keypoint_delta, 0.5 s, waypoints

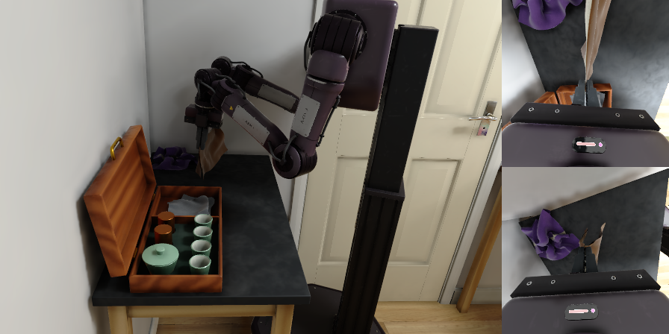R -105 443 1331, -10 99 1, 99 10 -13, 2. L -131 447 1128, -11 99 1, 99 11 -13, 3. Base. Camera 600, 3 41 91, 100 -6 0

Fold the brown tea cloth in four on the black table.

R501501501505500499496499500 L500500500504501499495500500 B500500500
